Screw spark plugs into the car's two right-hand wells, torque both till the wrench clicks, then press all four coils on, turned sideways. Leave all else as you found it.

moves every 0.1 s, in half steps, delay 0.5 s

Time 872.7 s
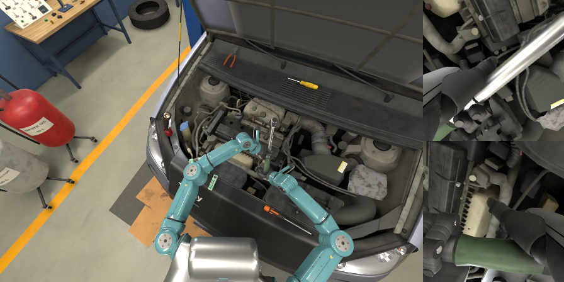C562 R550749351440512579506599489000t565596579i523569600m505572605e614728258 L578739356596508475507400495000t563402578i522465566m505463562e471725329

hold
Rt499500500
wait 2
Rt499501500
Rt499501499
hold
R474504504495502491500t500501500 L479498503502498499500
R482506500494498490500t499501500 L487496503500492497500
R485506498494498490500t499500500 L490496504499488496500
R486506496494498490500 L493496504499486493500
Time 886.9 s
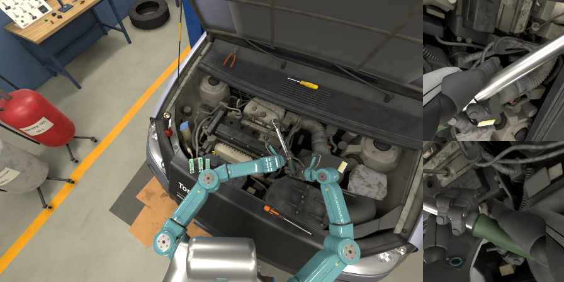C562 R578745342409526531532593517000t565595580i522551587m505546576e618727252 L600738363592491538495401490000t565404579i522465563m505463555e487722321

Rt494503499m500501492
Ri501498490
Rt496502499m501501492
hold
R467490505497520500500t498501499m501501492 L466510506497514503500
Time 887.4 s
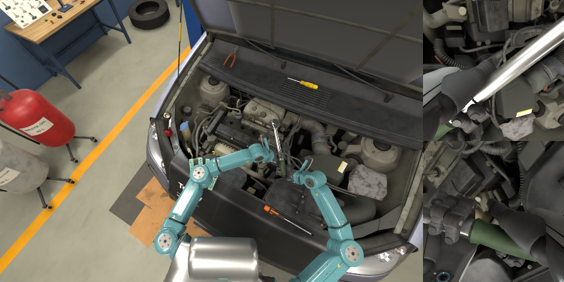C562 R569745343415522548527596504000t564595580i521547586m505543575e619726250 L593738357600500507501400498000t563403578i522465565m504462561e479724326

R455490510496526501500i500499490 L453510504495524504500
R444490512493534501500m500501491 L441512499494534505500
R440490513493536501500i500499490 L435512499494538505500
R438488514494536502500t499500500i501499489 L435512501494536505500
R431486515494538502500i501499489 L429512504494534505500
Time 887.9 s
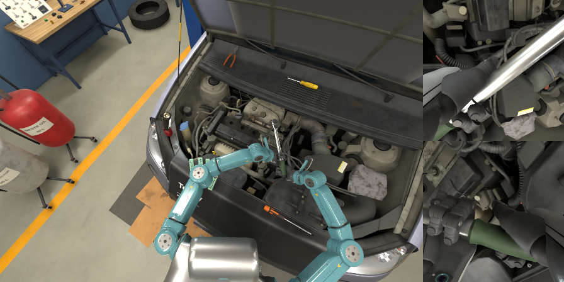C562 R569745343415522548527596504000t558599579i522545585m505542574e619727250 L593738357600501506501400498000t563403578i522465565m504462561e479724326

R421486519496538501500t498500500m501502491 L422512508495536507500
R413486523499538498500i501500488 L416514510495538507500
R412488524499540496500i501500487 L414514511497538505500
R412488527499538496500 L414514514497538505500
R416488526500536494500t500501500i501500487 L417516517497536505500
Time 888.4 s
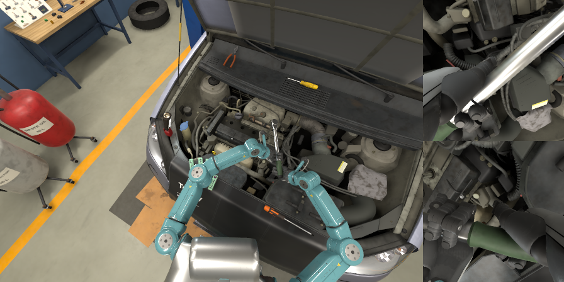C562 R564745344421522557525597497000t556599578i521543586m504540573e618725252 L589738355599503490503400501000t562401578i522465567m504462564e477725327

R432488520 L429516517497528505500
R445490513502520490500
Ri501500486
R454490508m501503490
L447518509
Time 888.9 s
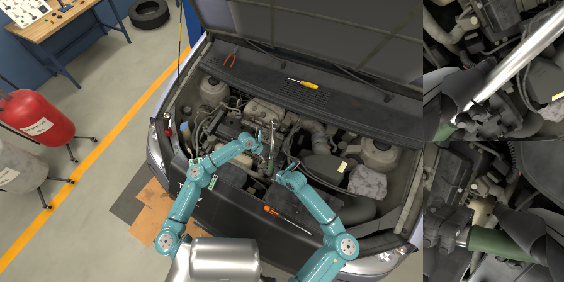C562 R554744348432520571517598488000t554599578i521541586m504540573e614723257 L579738354595506470506400501000t561401578i522465567m504462565e475725328

R484496503500500500500i501500490m501501493 L483494502500500500500
Rt501499501m501501493
Rt503498502
Rt504498502m500501493
Rt503499502
